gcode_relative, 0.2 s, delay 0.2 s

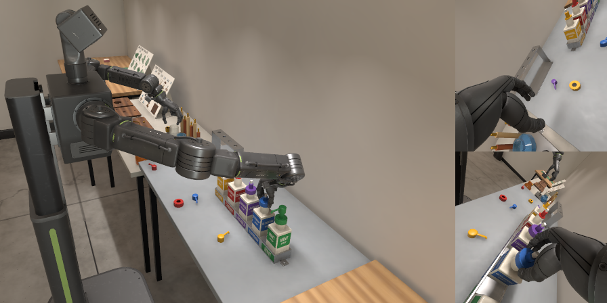R 540 -403 159, 0 0 -100, 7 100 0, 36, tips 13 14 105, 20 63 105, 5 63 105, -8 33 55, -18 33 50. L 454 268 203, 0 0 -100, -87 50 0, 45, tips 12 -11 104, 20 -68 105, 5 -68 106, -8 -34 55, -18 -33 50. Base. Camera -46 -1177 829, 43 78 -45, 88 -47 4

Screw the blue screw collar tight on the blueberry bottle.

T1 G91 G1 X0.0 Y-1.5 Z-0.6 A-0.2 B0.0 C-18.7 S19.2
T1 M100 (thumb) 0.8 7.4 -0.8
T1 M100 (index) -0.7 0.0 -0.7
T1 M100 (middle) 0.0 0.1 -0.7
T1 M100 (ring) 0.0 0.0 -1.1
T2 G91 G1 X0.1 Y0.4 Z-0.1 A0.0 B0.0 C0.0 S45.0
